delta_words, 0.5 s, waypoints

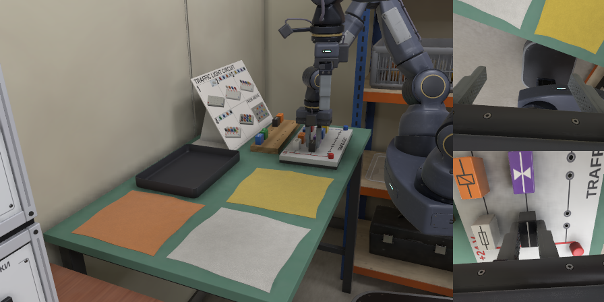R 271 495 1291, 0 100 0, 91 0 -41, 21. L 205 227 878, 0 100 0, 21 0 98, 110. Base. Camera 550, -2 37 93, 100 4 0

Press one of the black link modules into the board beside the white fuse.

R down 1 tipaway 0 open 19 L right 0 tipaway 0 B500500500
